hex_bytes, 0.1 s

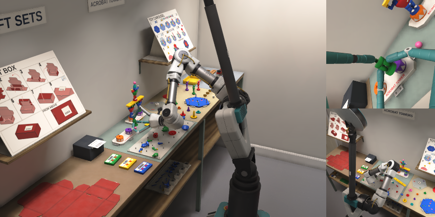R -183 920 1905, -86 23 46, 22 97 -8, 24, tips 0 -18 166, 16 9 167, -16 9 167. Camera 1002, 0 40 91, 100 0 0

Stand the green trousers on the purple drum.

7F782B86B84B7F4801F1F800800800800800800800800800
